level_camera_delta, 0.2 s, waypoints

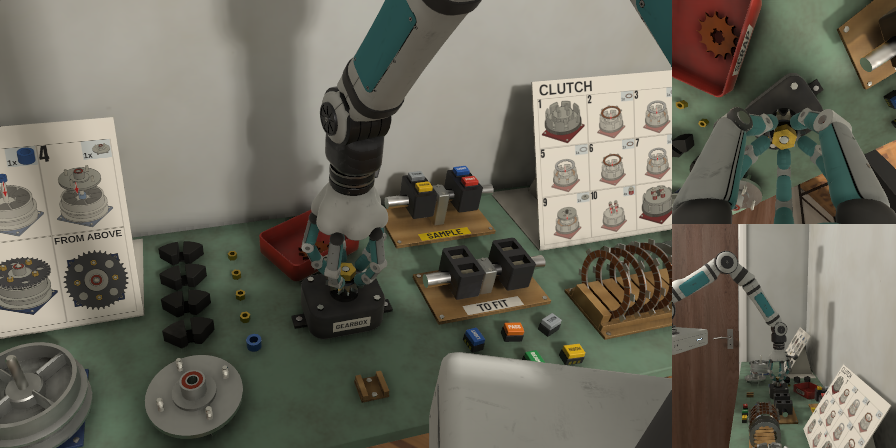R 37 565 632, 0 100 0, 25 0 -97, 36, tips 0 -26 147, 25 -8 147, 15 21 147, -15 21 146, -25 -8 147. Base. Camera 664, 2 61 79, 100 -4 0

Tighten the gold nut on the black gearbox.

R500500500500498500501t500500500i499500500m500500500r500500500l500500500 B500500500
